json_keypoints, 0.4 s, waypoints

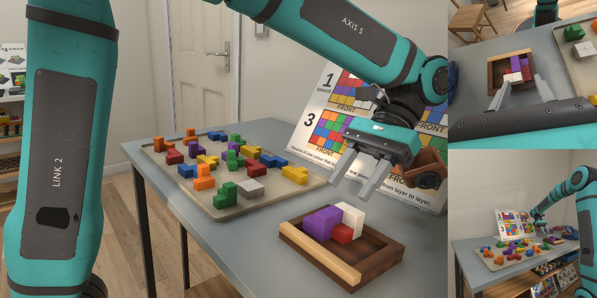R 459 -309 81, -66 17 -73, 26 97 0, 49. Camera -19 -463 321, 68 64 -35, 68 -73 0
{"arm": {"points": [538.0, -329.7, 169.1, 449.7, -342.4, 81.6, 467.5, -275.2, 81.4]}}

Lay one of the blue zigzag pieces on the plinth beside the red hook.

{"arm": {"points": [494.4, -168.5, 185.1, 428.9, -187.2, 80.3, 446.4, -119.9, 80.4]}}
